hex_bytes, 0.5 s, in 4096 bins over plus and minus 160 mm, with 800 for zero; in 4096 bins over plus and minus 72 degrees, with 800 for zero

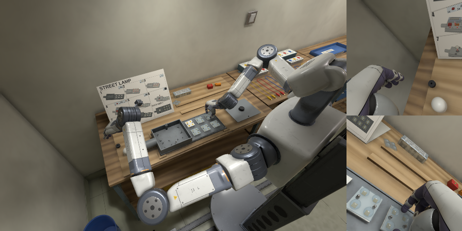R 203 799 764, -5 100 1, -44 -3 90, 19, tips 15 22 124, 16 69 125, 7 45 68, -10 41 61, -21 39 54. L -277 653 492, 0 100 0, 94 0 -35, 96, tips 15 12 123, 21 -106 124, 4 -106 125, -13 -107 122, -28 -104 102. Base. Camera 854, -3 72 69, 100 4 0

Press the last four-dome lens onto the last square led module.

81B818512800800800B457FD7E27FB8008168008007F481D7FE7FD81A7FE801819800800800800800800000800800800800800800800800800800800800800800800800800800
